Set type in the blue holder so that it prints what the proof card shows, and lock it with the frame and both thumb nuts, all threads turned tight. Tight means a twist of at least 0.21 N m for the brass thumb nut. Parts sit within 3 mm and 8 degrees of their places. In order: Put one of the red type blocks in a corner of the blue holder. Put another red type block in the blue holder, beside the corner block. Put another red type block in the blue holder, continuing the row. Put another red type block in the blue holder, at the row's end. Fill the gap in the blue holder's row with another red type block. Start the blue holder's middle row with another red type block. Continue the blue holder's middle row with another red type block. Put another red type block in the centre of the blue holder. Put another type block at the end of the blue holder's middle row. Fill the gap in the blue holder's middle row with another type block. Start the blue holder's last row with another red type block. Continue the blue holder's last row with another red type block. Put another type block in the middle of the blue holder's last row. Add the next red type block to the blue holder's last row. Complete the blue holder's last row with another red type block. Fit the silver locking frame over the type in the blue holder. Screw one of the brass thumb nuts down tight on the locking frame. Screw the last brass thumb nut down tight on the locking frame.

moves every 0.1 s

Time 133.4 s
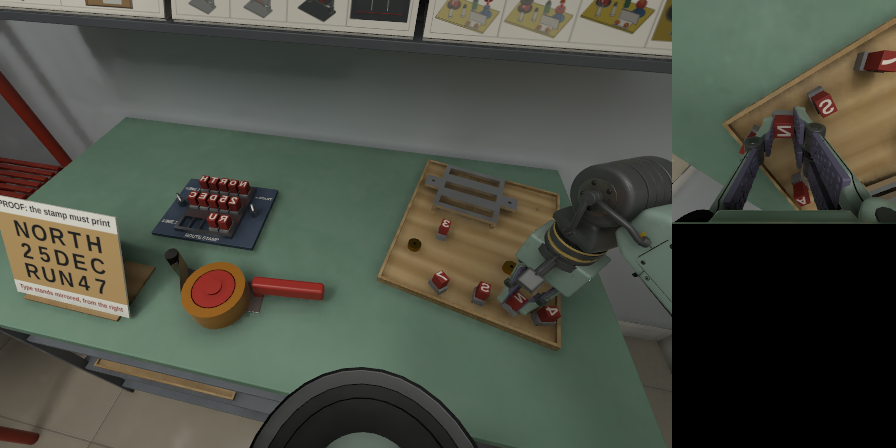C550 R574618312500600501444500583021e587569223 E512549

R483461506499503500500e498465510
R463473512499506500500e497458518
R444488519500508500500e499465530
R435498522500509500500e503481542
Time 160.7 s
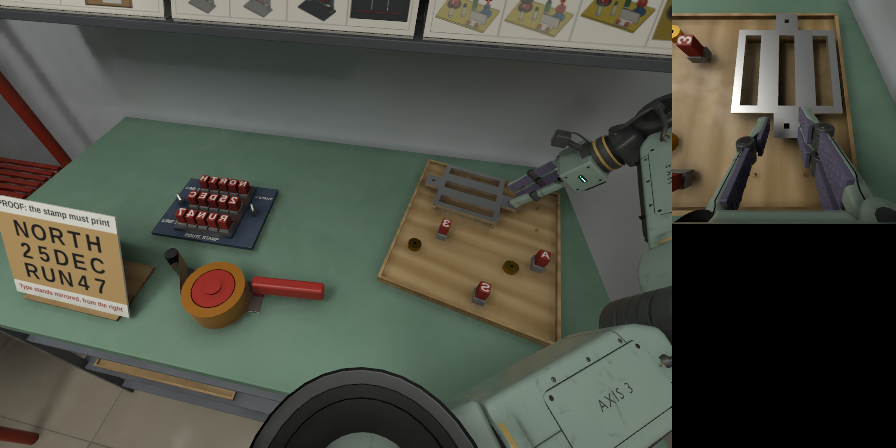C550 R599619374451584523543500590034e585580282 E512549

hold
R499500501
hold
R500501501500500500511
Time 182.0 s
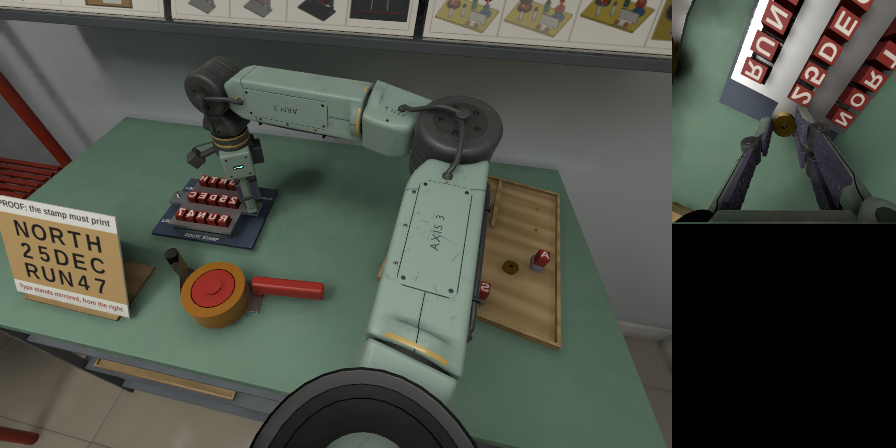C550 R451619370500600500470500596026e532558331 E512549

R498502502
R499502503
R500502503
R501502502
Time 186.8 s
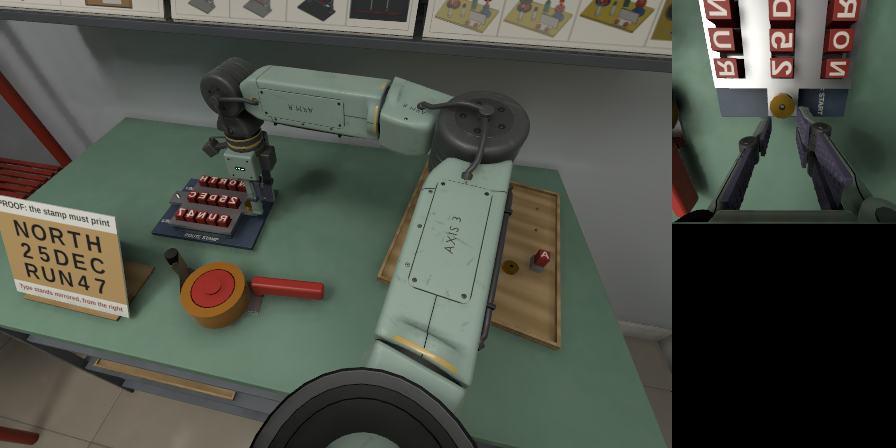C550 R456619369499600500518500598029e537556329 E512549

R459501509
R465501504
R488501497
R522500491
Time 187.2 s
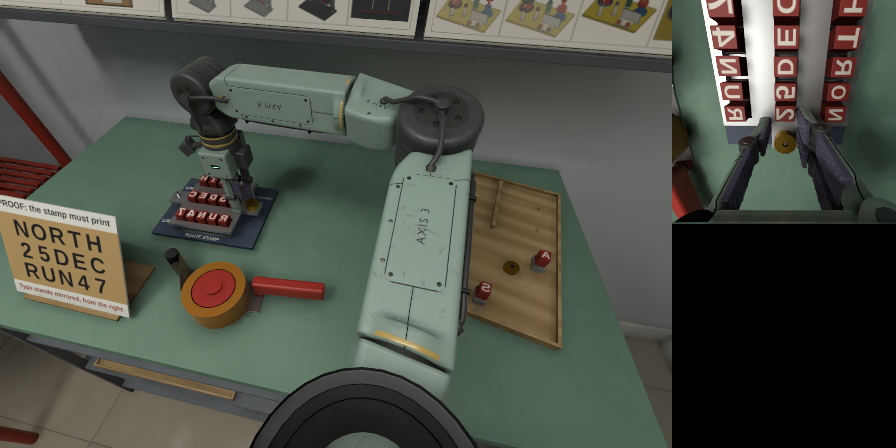C550 R446619370500600500518500598031e527556332 E512549

R542499490
R534499495
R512499503
R479500509
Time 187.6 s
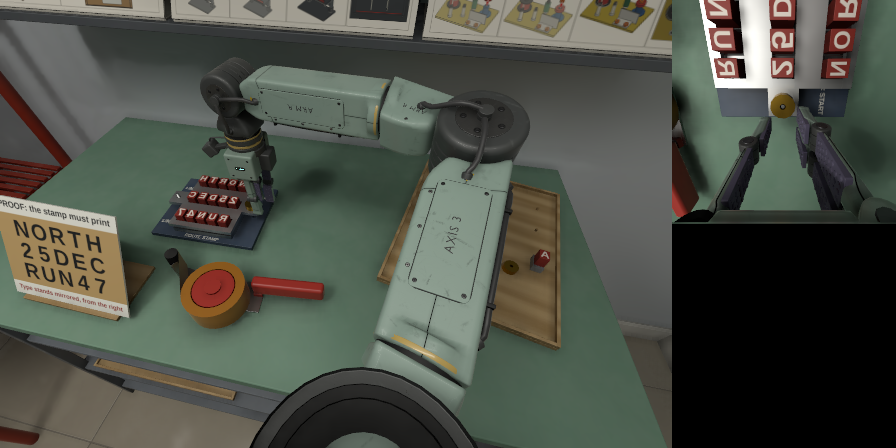C550 R455619370500600500519500598029e537555328 E512549

R459501510
R465501504
R488501497
R522500491
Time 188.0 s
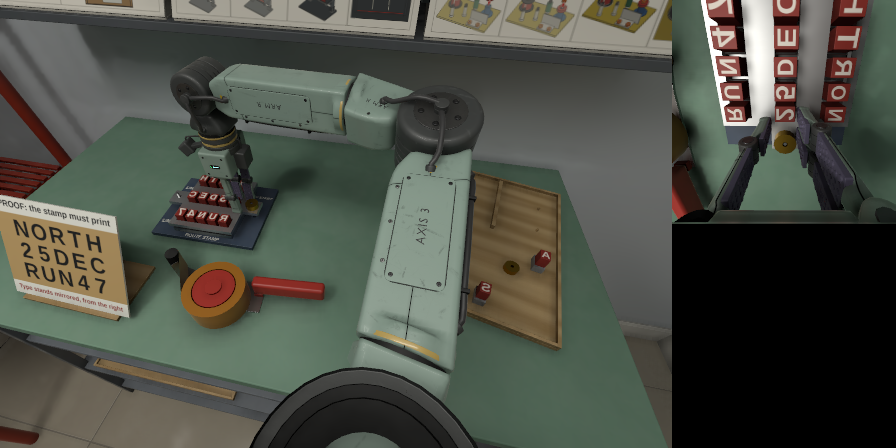C550 R446619370500600500518500598031e527556332 E512549

R542499490
R534499495
R511499503
R479501509
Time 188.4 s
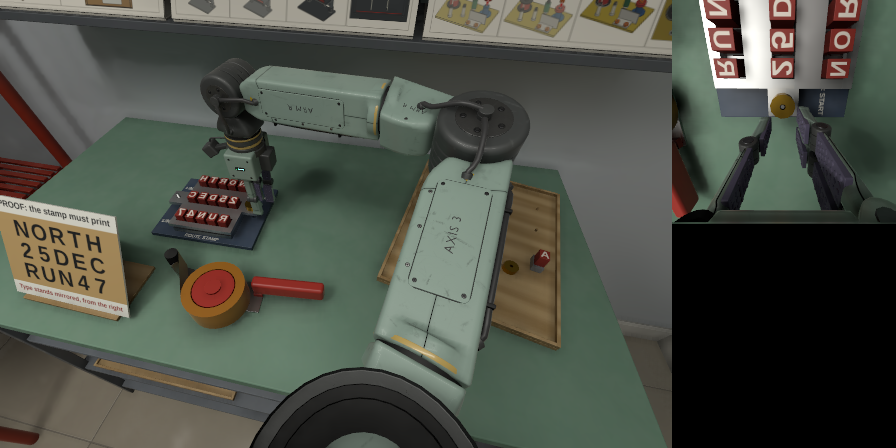C550 R456619369500600500519500598029e537555328 E512549

R459501510
R465501508
hold
R499500501
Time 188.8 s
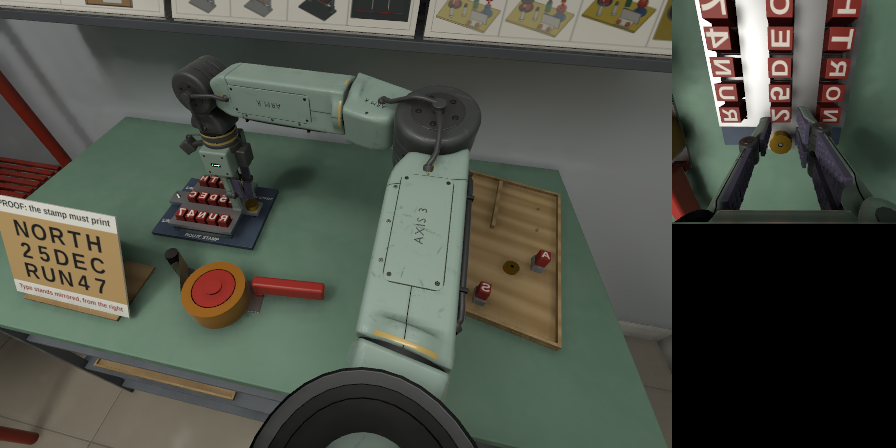C550 R445619371500600500518500598029e526556333 E512549

R500499500
hold
R500500498
R499500495
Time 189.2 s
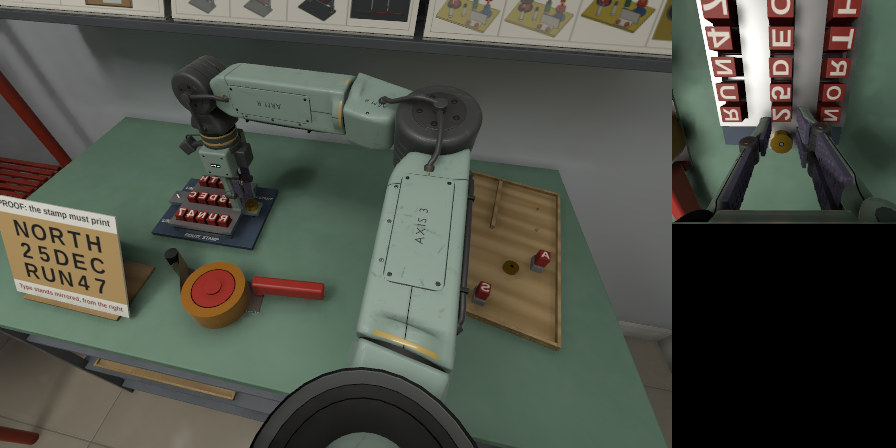C550 R445619371500600500519500598029e527556333 E512549

R509500492
R532500490
R542500491
R528500498
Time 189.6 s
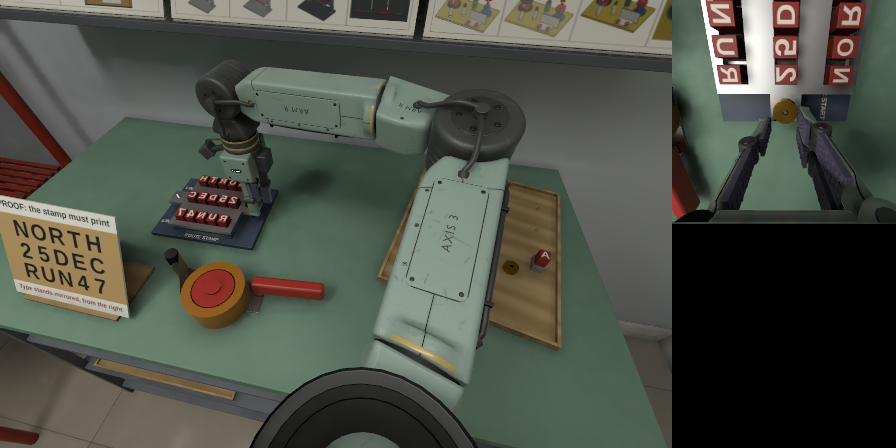C550 R456619368500600501518499598030e536555329 E512549

R498500506
R468501510
R459501507
R473500502
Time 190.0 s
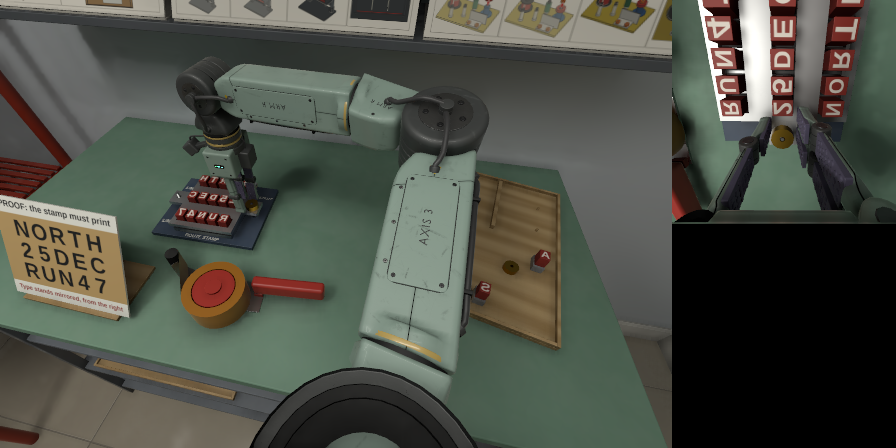C550 R445619371500600500518500598029e528556332 E512549

R503500494
R533499490
R542500492
R527500498
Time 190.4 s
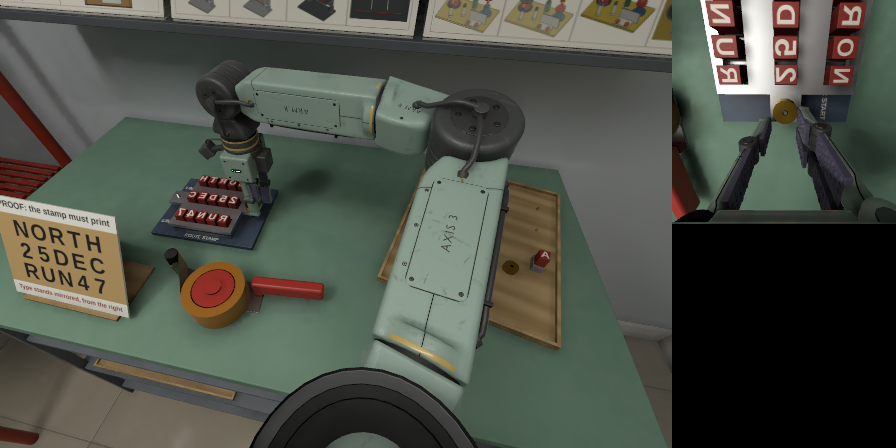C550 R456619368500600501518500598030e536555329 E512549

R499500506
R468500510
R459500507
R473500502
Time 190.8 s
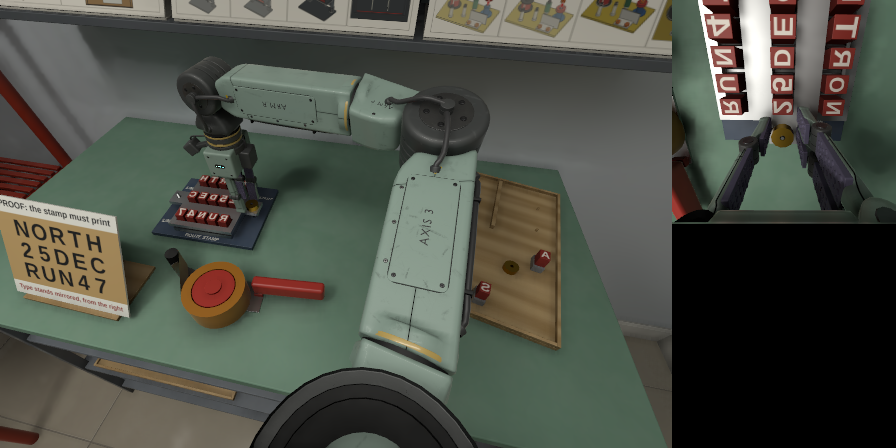C550 R445619371500600499518501598029e529556332 E512549

R501500494
R532500490
R542500491
R527500498
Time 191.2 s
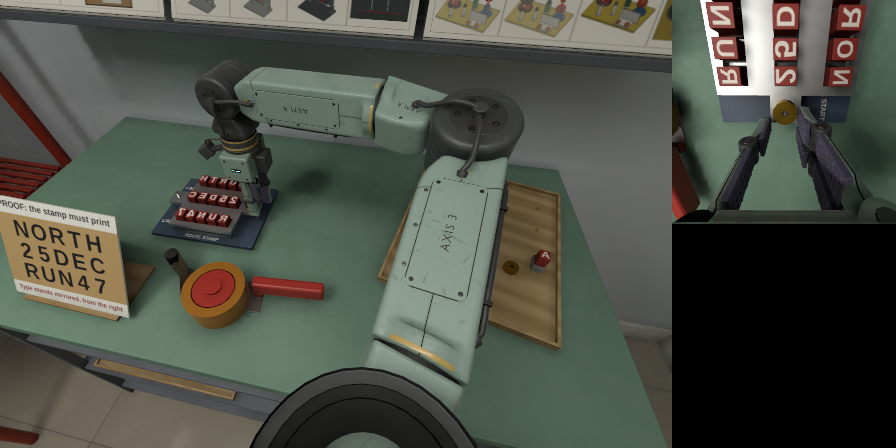C550 R456619368500600500518500598030e536555329 E512549

R499500505
R469501510
R460501507
R470500503
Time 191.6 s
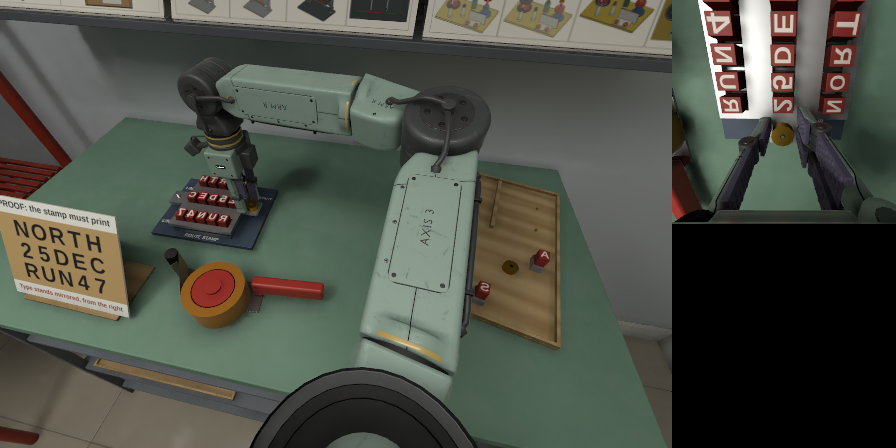C550 R445619371500600499518501598029e529556332 E512549

R500501495
R532500490
R543499491
R529500498
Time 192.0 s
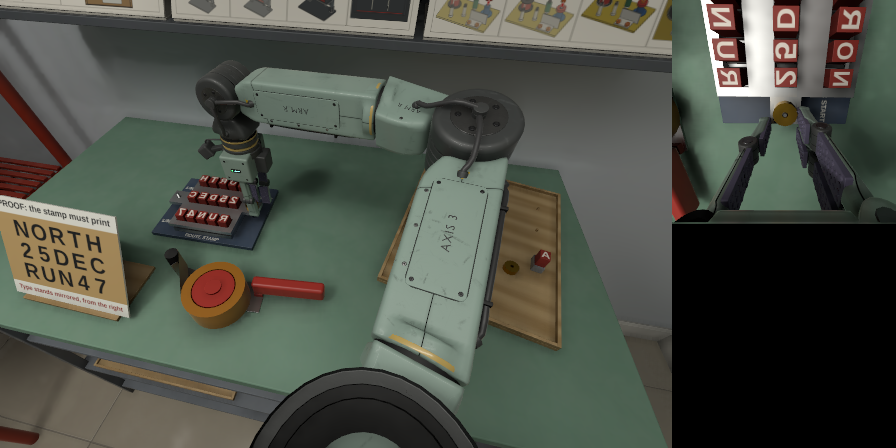C550 R456619368499600500518500598030e536555329 E512549

R500500505
R468501510
R459500507
R468500502
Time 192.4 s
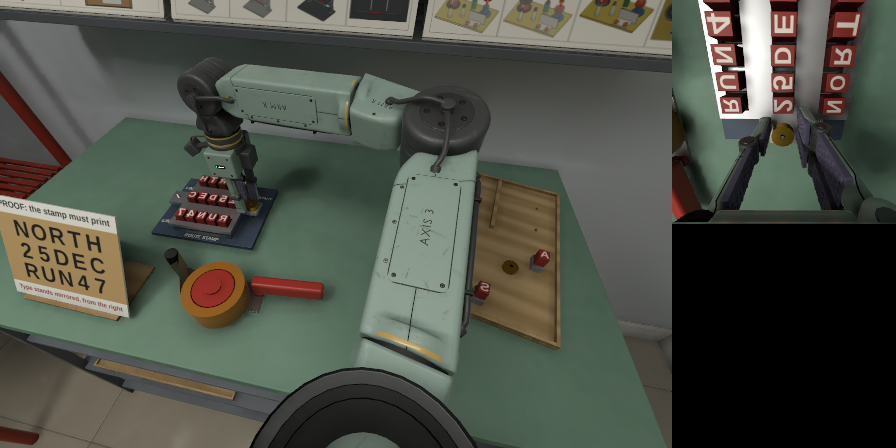C550 R447619371500600499518501598030e528556332 E512549

R500501495
R533500490e531501489
R542499491
R529500498
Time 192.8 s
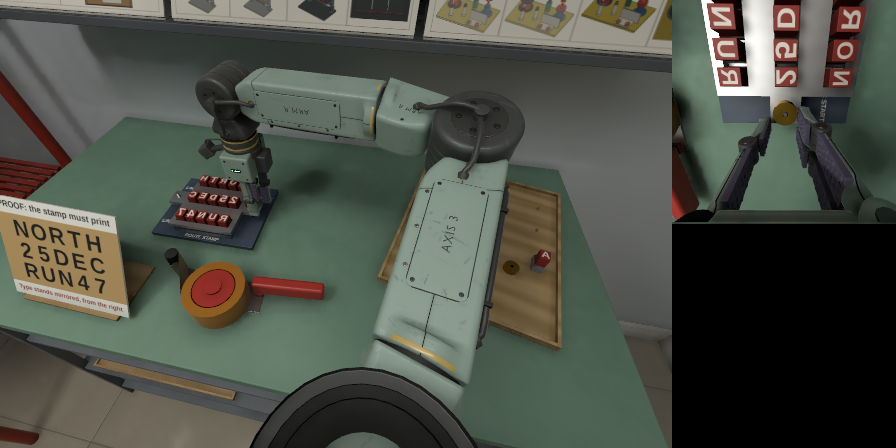C550 R456619368499600501518499598030e536556329 E512549

R505500503
R485501504
R479500502
R486500501
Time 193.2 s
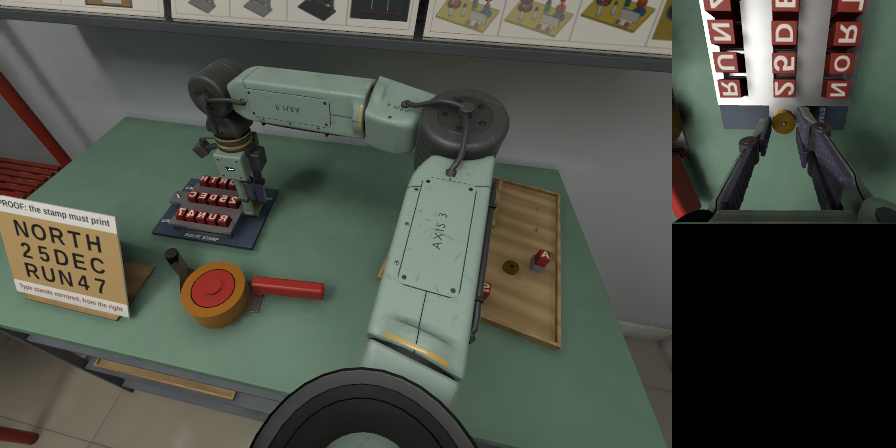C550 R451619369500600500518500598029e533556330 E512549

hold
hold
hold
R499500500500500500489
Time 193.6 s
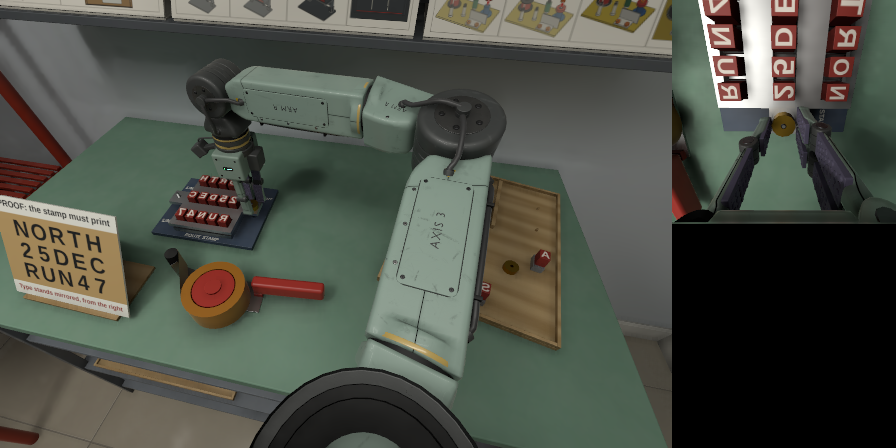C550 R451620369500600500518500598029e532556331 E512549

hold
R500500500
hold
hold
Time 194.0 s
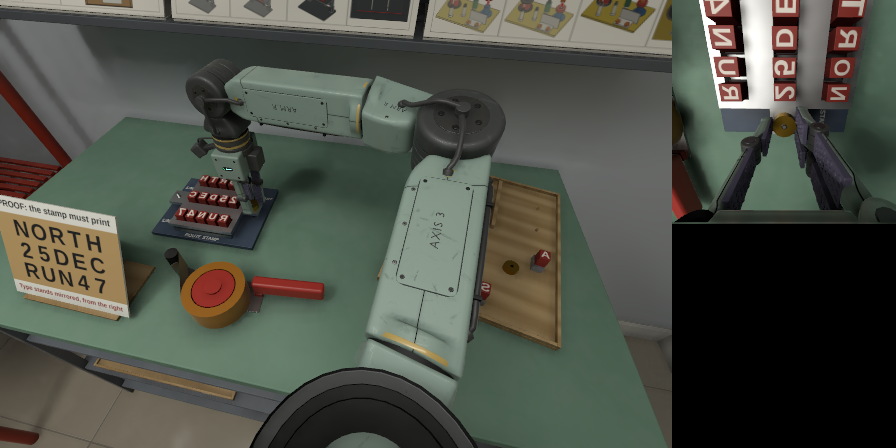C550 R451620369500600500519500598026e532556331 E512549

hold
R500500501500511500490
R500500501500534500500
R500500501500554500500
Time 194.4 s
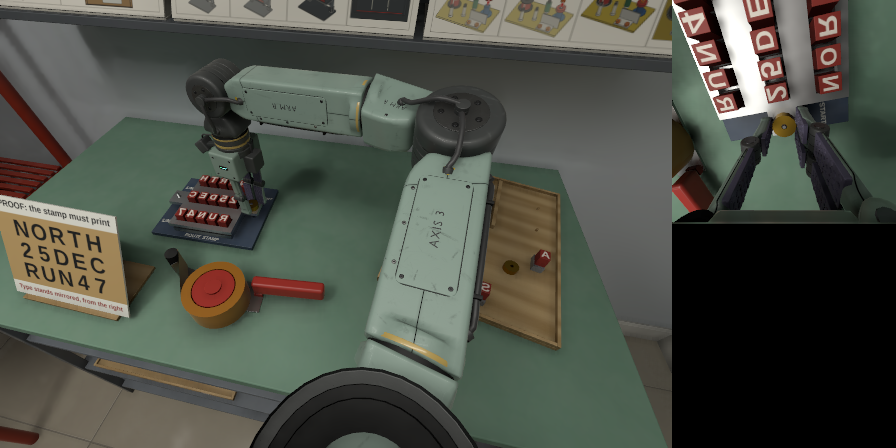C550 R451620369500600499547501588027e532555331 E512549

R500500501500562500500
R500500500500552500500
R500500501501527500500
hold
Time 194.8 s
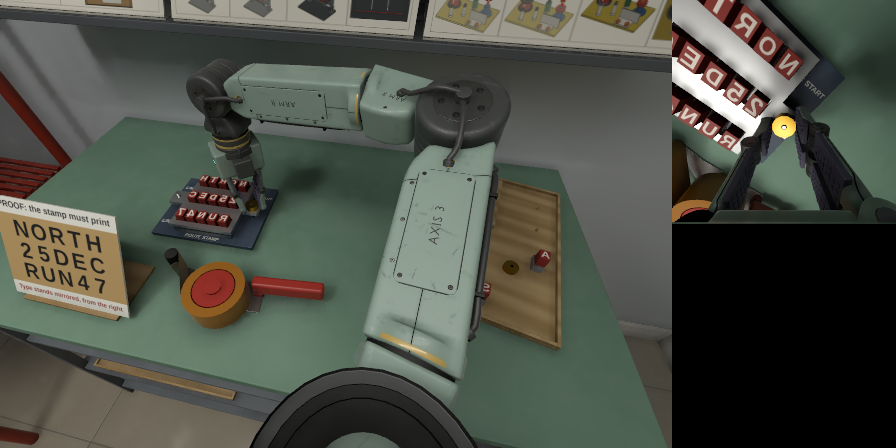C550 R451620369500600500588500548026e531551330 E512549

R500500500500502500500
hold
hold
R500500500500525500500
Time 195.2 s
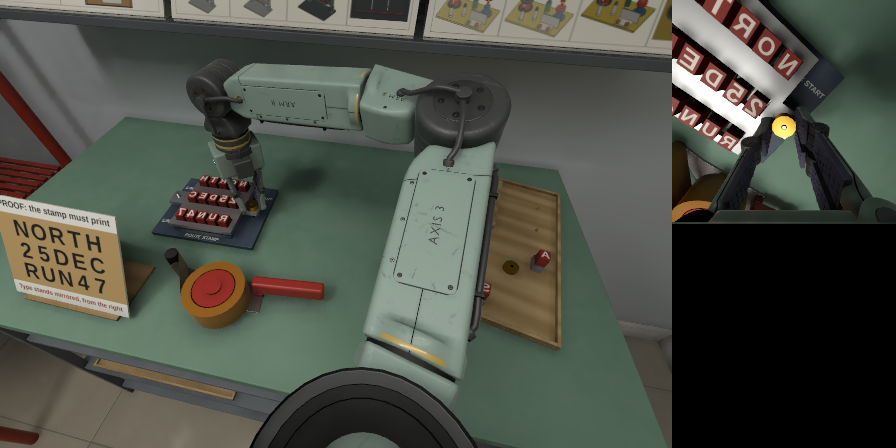C550 R451620369500600500589501545026e531551330 E512549

R500500500500550500500
R500500500500562500500e500497499
R500500501500559499500e500502501
R500500500500537500500
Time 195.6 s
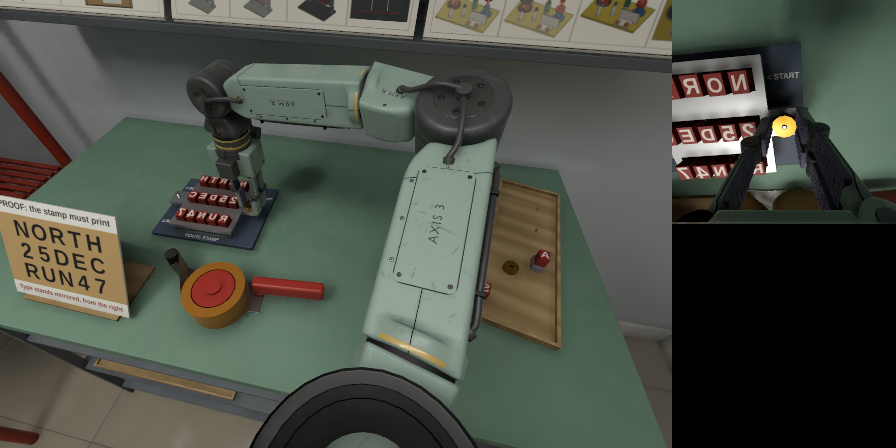C550 R450620369499600500594500466027e531550329 E512549

hold
hold
hold
R500500501500501500510
R500500501500501500506
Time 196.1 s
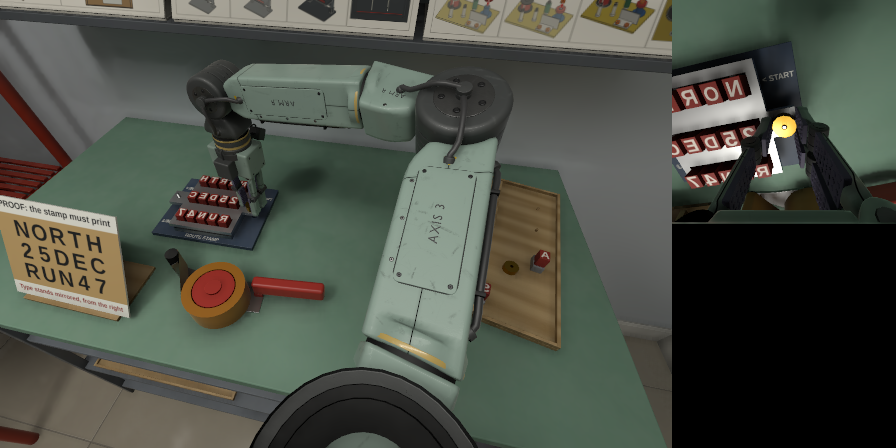C550 R451620370499600500592501461027e531549329 E512549

hold
hold
R500494499
R500483499
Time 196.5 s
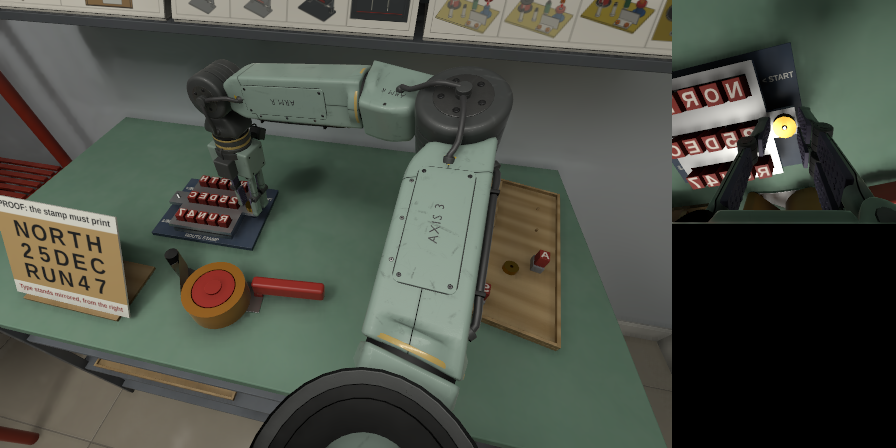C550 R451619370499600500592501460032e531549329 E512549

R509476497500496500500e509499496
R525474494500490500500e524507492
R543482489499484500500
R556490486500478500500
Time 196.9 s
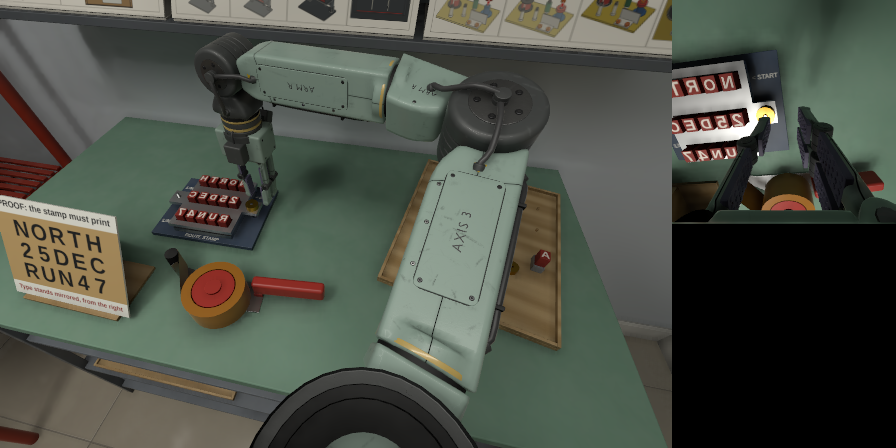C550 R460609367499600500596501473032e541549325 E512549

R562497483500475500500
R564500483499475499500
R563500483499475499500
R565500482499474499500
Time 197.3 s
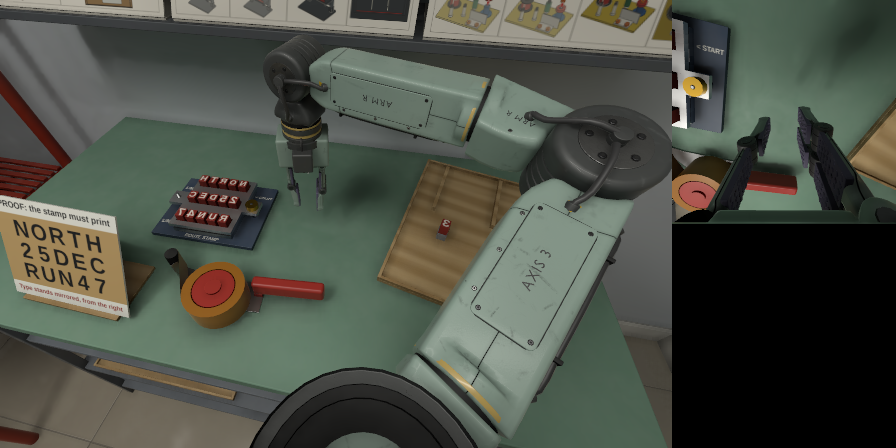C550 R486608360500600501600500509032e562551310 E512549

R565500482499474500500e541508454
R565501483499475500500
R564501483499475499500
R564501483500475499500
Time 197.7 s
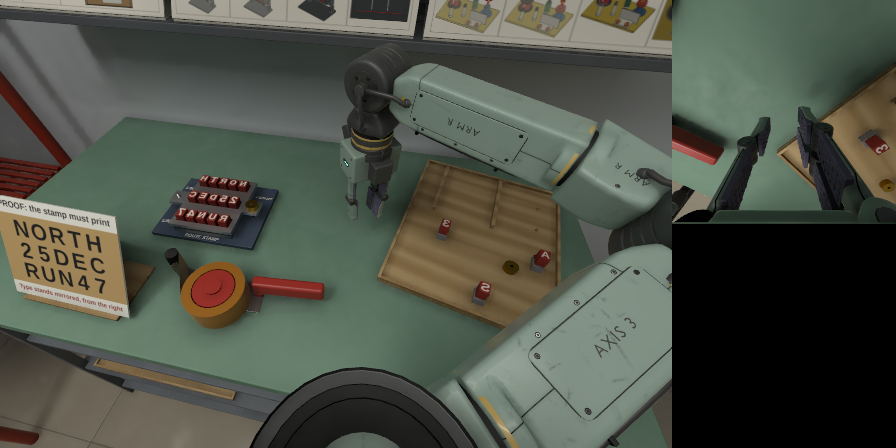C550 R514608353499600500590501544032e578556290 E512549

R565500483500474499500
R565500482499474499500
R565500483499475500500e515509454
R563501483499475500500e511504455
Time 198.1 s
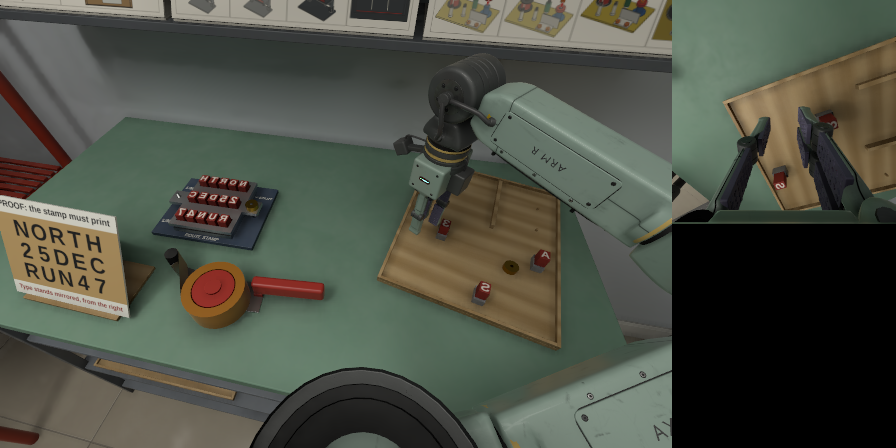C550 R541608346499600500568500574032e587562269 E512549

R564502483500474499500e506494456
R563503483500475499500e504497460
R560504484500477499500e503505467
R556507485500478499500
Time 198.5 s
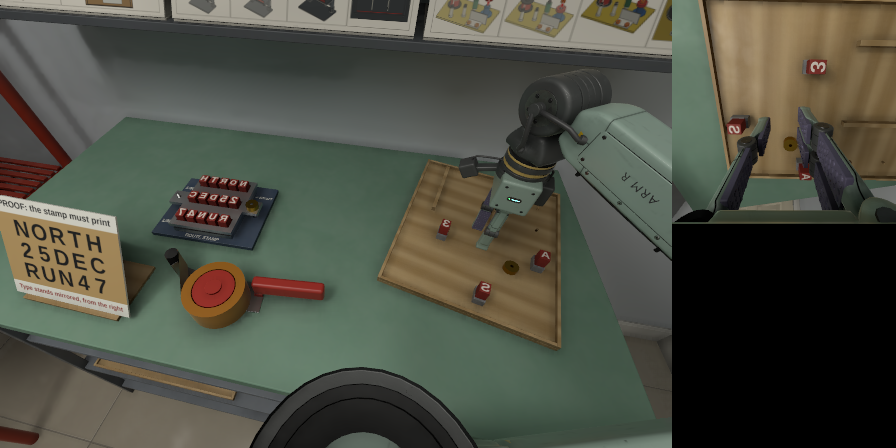C550 R568609338499600500537500593032e590562252 E512549

R545508488500481499500
R534506491499486499500
R521504494499491499500
R509502498
